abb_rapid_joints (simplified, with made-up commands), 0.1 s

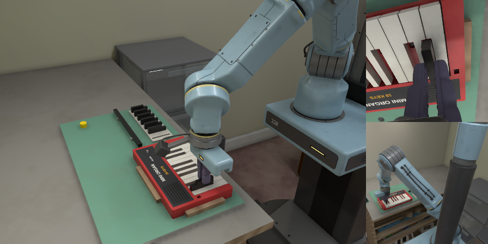R joints -37 46 -32 101 22 49 153, 566 146 63, 0 0 -100, -2 100 0, 8. Torso joints 524. Base. Camera 855 626 514, -39 -78 -49, -90 44 0
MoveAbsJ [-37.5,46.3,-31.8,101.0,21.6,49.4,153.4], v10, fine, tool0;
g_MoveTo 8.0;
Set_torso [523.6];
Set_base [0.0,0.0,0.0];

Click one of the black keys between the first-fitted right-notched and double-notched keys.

MoveAbsJ [-37.3,46.8,-31.4,101.2,22.3,48.7,153.2], v40, fine, tool0;
g_MoveTo 0.0;
Set_base [0.0,0.1,0.0];
